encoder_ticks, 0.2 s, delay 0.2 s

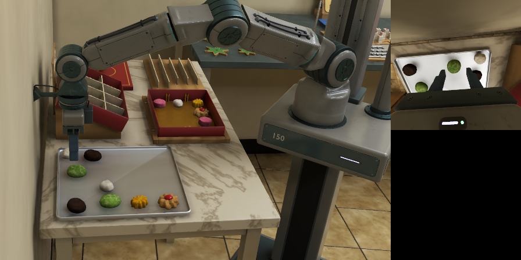R joints 30 64 -27 55 26 67 -3, 568 -453 55, -1 1 -100, -78 -63 0, 51. Torso joints 566. Base. Camera 1488 283 755, -80 -37 -47, -46 88 10
2391,2776,1741,2670,2346,2810,2016,51,566,0,0,2048

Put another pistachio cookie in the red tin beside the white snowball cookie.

2404,2811,1744,2591,2347,2843,2035,51,566,0,0,2048
